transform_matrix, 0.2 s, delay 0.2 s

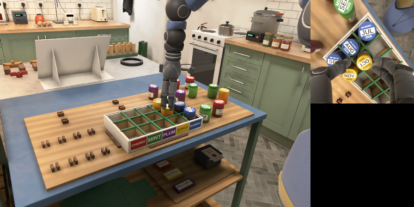R 319 -716 113, 0 0 -100, 23 97 0, 61, tips 0 -43 176, 15 40 178, -15 40 178. Base. Camera 424 172 525, -5 -90 -43, -100 3 5
matrix: -0.973 0.232 0.005 0.319 0.232 0.973 0.000 -0.716 -0.005 0.001 -1.000 0.113; gripper: 0.061; thumb: 0.000 -0.043 0.176; index: 0.015 0.040 0.178; middle: -0.015 0.040 0.178
base: 0.000 0.000 0.000

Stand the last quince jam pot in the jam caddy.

matrix: -0.973 0.232 0.005 0.247 0.232 0.973 0.001 -0.770 -0.005 0.002 -1.000 0.119; gripper: 0.064; thumb: 0.000 -0.044 0.176; index: 0.015 0.042 0.178; middle: -0.015 0.042 0.178
